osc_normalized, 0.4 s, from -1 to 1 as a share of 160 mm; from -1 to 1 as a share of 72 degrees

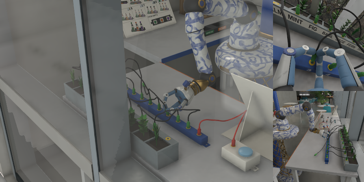R 641 93 63, 96 -4 -29, -6 -99 -8, 3, tips 0 -17 134, 4 0 133, -4 6 134. Base. Camera 1644 1354 1013, -50 -73 -47, -81 59 -5

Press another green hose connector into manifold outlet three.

[-0.080, -0.008, 0.007, 0.046, -0.003, -0.001, 0.97, 0.000, 0.015, -0.006, -0.019, -0.006, -0.013, 0.012, -0.012, -0.012, 0.000, 0.000, 0.000]
